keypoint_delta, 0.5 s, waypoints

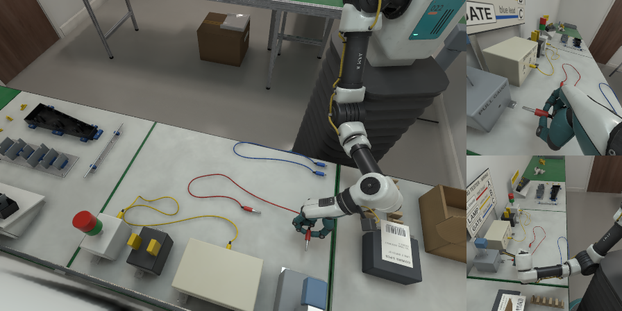R 208 713 208, -15 91 -39, -94 -1 34, 3, tips 18 34 106, 18 58 108, 7 45 64, -10 42 57, -22 42 52. Base. Camera 1587, 0 83 56, 100 0 0

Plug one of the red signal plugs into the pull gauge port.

R495501501497500501505500498t501503499i501496498m500500500r500500500l500500500 B500500500
